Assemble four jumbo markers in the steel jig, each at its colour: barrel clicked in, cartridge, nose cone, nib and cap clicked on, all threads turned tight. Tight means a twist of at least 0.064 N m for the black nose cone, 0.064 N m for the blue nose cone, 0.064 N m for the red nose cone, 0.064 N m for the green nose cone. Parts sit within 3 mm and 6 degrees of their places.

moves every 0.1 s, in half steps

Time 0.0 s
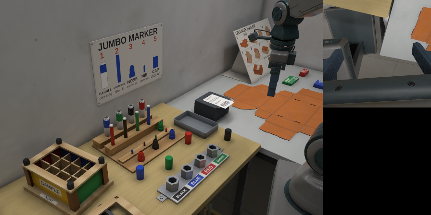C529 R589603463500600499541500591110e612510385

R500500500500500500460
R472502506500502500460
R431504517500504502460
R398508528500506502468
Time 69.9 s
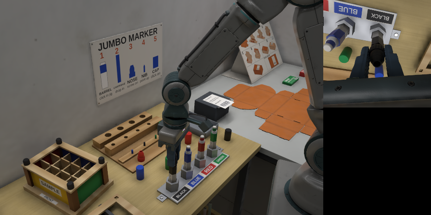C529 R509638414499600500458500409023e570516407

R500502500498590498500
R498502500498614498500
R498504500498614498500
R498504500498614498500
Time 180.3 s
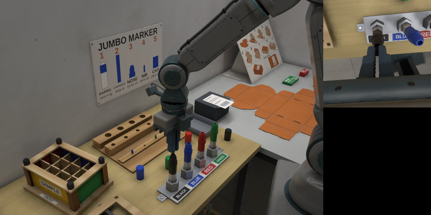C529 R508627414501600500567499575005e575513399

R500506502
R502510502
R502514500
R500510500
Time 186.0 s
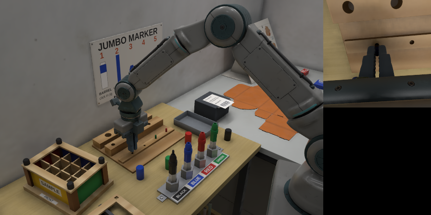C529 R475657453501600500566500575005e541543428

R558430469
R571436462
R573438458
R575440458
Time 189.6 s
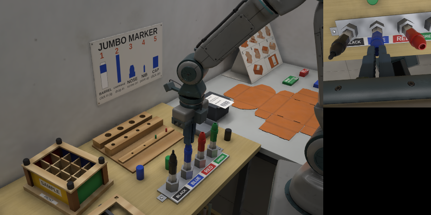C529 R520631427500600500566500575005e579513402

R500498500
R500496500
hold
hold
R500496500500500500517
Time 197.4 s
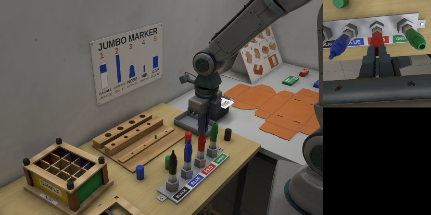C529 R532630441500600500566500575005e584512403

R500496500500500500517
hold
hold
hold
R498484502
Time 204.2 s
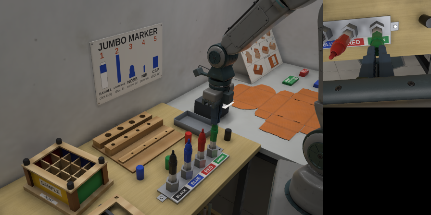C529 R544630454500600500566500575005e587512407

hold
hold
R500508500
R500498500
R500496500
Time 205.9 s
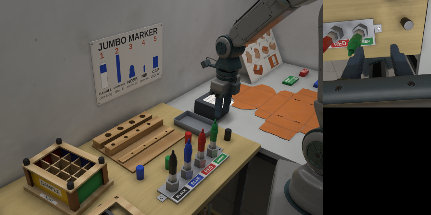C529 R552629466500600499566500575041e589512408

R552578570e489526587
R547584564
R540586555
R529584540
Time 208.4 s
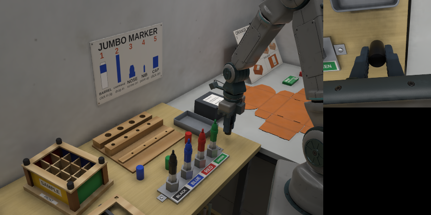C529 R562651479500600500566500575024e584523434

R486390481
R473392466
R460400453
R449414440
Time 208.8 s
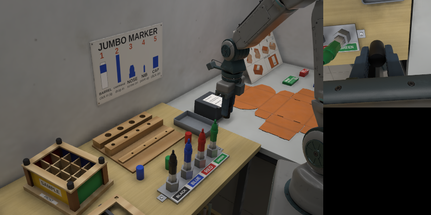C529 R556630471500600500566500575024e589514416

R442428430
R438440421
R431450417
R429462413
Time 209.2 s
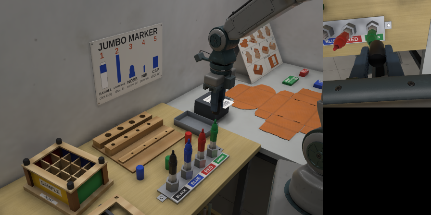C529 R543618455501600500566499575024e591510402

R427470411
R427478409
R425484410
R424494408
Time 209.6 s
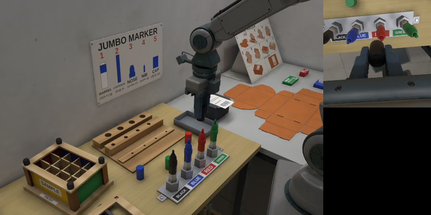C529 R530614439501600500566499575024e591510396

R424502408
R424510408
R427518413
R440534426
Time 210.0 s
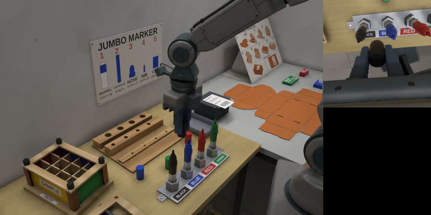C529 R513616419501600500566499575024e585511397

R453542443
R475532468
R491512489
hold
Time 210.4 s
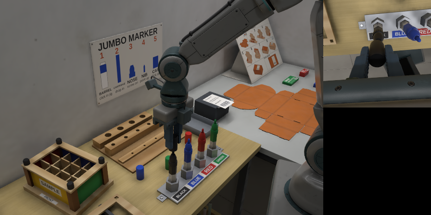C529 R508622413501600500566499575024e578512400

hold
hold
hold
R500504502
R500508504
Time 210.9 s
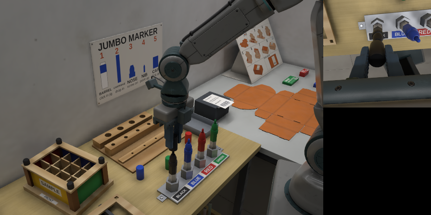C529 R508622414501600500566499575024e578512400

R500518504e493504515
R502526502
R502532502
R500532500
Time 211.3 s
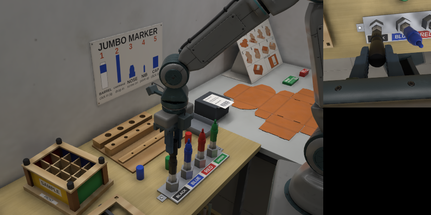C529 R508627414501600500566499575024e576513403

R500526500
R500520500
hold
hold
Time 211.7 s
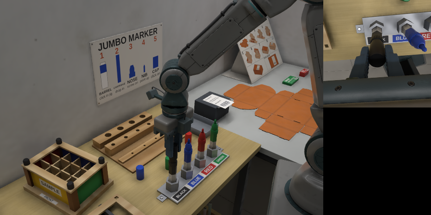C529 R509630414501600500566500575024e574514404

R500500500
R500486500
hold
hold
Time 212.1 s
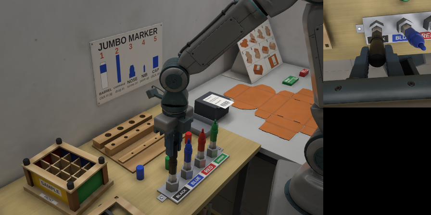C529 R508629414501600500566499575024e575514403

R500500500
hold
hold
hold
R500502500
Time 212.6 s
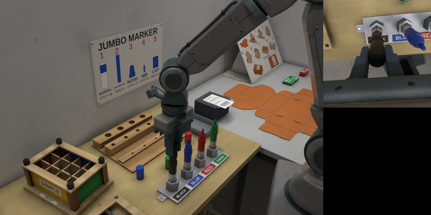C529 R508629414501600500566499575024e575514403

R500508500
R500512500
R500510500
hold
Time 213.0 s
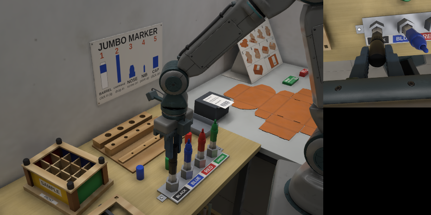C529 R508631414501600500566499575024e574514404

hold
hold
R500506500
R500512502
R500520502
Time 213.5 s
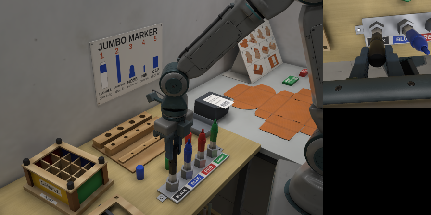C529 R508632414501600500566499575024e573515405

R500524500
R500524500
R500522500
hold
hold
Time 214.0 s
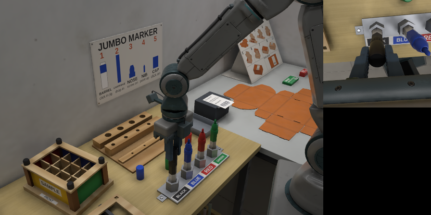C529 R508633414501600500566499575024e572515405

R500508500
R500498500
R500496500
hold
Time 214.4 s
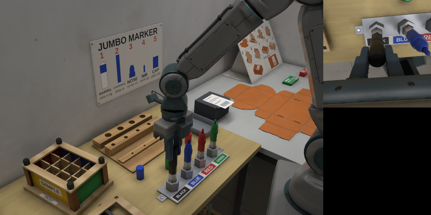C529 R508633414501600500566499575024e573515405

hold
R500496500500500500516
hold
hold
hold
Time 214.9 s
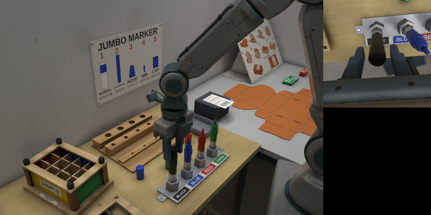C529 R508632414501600500566499575040e573515405

R500482500
R502448500
R489428507500504500500
R465434519500512500500
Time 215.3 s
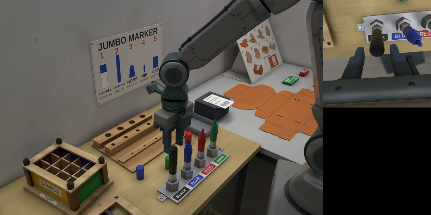C529 R508626414501600500566499575040e577513402

R440472531500516500500
R427518538500520500500
R427558538500522500500
R431580536500522500500
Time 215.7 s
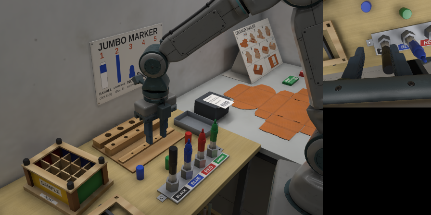C529 R495625421501600500576499565040e567518408

R442590529500520500500
R452598522500520502500e425554540
R465598517500520502500e436552533
R479590512500518502500e446546522
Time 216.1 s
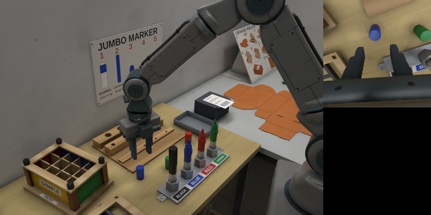C529 R484644426501600500585499553040e551529417

R490566505500514502500e463530511
R498532500e482514505
hold
hold
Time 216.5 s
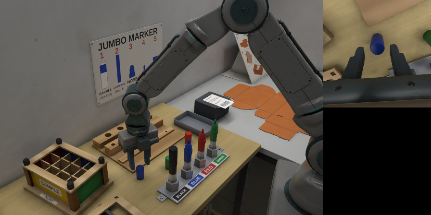C529 R483652427500600500588500548040e546533418

hold
hold
R500532500
R500558500
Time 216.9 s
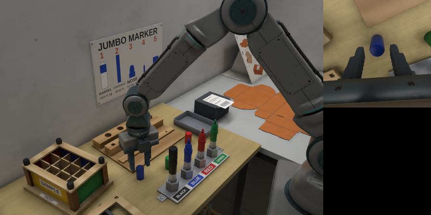C529 R483656427500600500588500548040e545534419

R500554500
R500524500
hold
hold
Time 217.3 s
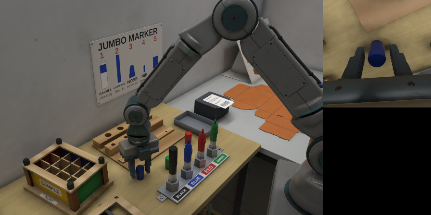C529 R483661427500600500588500548040e542537420

hold
R500500500500500500460
hold
hold
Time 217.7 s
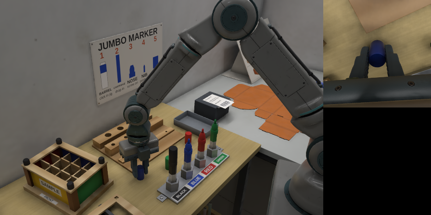C529 R483661427500600500588500548024e542537420

hold
R504480500500498500500
R510444501500492500500
R522414500500488500500
R538404501500484500500
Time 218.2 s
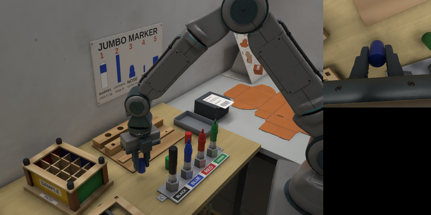C529 R485652427500600500586500552024e548531418

R552406502500482500500
R562412501500482498500
R570418500500482498500
R574422502500482498500
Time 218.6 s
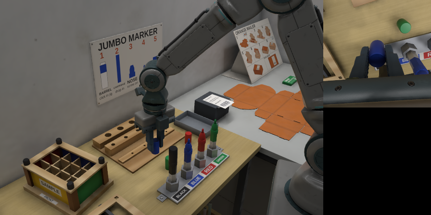C529 R497633427500600500578500562024e564520413

R580428502500482500500
R586434501500482500500
R582456502500484498500
R570488500500486498500
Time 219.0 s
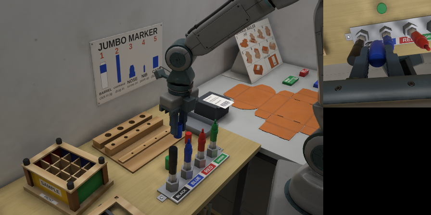C529 R514620427500600500570500571024e582512402

R548510502500490498500
hold
R506502502500498500500
R500500500
